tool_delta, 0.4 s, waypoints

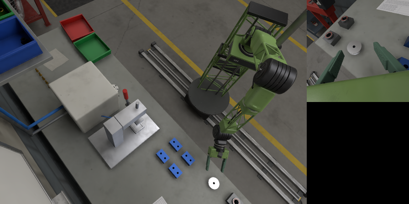R 523 1246 152, -7 57 -82, -100 0 9, 85. Base. Camera 1354, 10 90 43, 99 -11 0

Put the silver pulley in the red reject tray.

R490472555501500499500 B500500500
